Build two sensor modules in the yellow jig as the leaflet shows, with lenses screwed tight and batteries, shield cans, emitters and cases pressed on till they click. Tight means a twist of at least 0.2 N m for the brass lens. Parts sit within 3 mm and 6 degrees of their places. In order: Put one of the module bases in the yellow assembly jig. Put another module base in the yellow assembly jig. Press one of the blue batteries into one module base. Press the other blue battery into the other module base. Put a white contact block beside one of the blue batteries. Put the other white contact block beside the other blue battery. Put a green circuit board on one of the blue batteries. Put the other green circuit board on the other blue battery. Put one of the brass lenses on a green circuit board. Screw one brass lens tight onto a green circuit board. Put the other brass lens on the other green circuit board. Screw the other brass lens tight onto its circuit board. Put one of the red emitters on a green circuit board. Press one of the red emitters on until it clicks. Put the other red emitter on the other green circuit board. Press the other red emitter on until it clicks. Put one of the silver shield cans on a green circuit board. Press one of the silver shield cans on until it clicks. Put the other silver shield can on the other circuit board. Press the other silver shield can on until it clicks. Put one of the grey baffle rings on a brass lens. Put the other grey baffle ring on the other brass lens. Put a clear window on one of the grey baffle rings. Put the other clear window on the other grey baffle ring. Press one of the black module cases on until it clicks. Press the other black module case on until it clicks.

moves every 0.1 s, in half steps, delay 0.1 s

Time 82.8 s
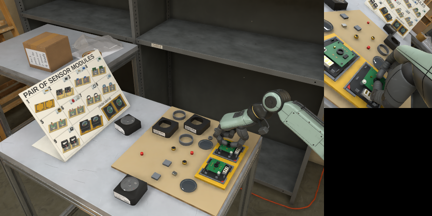C535 R554694466497600502410497543001t522541629i524570631m508553580r486551571e635652388

Rm500501498
Rt500505498i501495498r500501499
Ri501494497m500501498r500501499
Ri500496498m500500499
R501502498t500502499i500498499m500499500r500499500
Rt500499500i500501500m500500501
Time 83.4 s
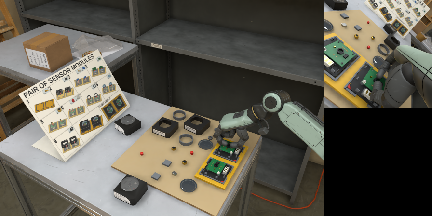C535 R554694466497600502410496543001t522541629i524570631m508554576r486552568e635652388

Rm500500501
R500498500t500498500i500501500
R500490500t500498500i500502500
R500484500t500497500i500504500m500500501r500500501
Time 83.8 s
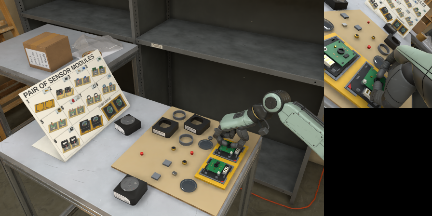C535 R554694466497600502410497544003t522540629i524571631m508554577r486550569e635652388

R491482498500496500500t500498500m500499506r500499505
R478486493500490500500m500500507r500499506
R456492488500482498500m499500507r500499507
R438498482498476499500m499499506r500499506
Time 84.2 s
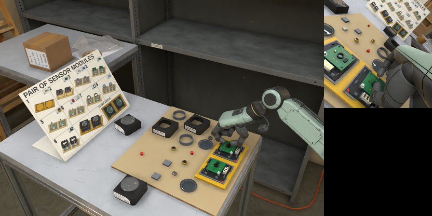C535 R551691465497600502408497539007t522538628i524575631m508553584r487549574e632651391

R425498479498470499500i499500500
R420500476500466498500m500500503
R418500477500466500500r500500501
R418500475498466500500
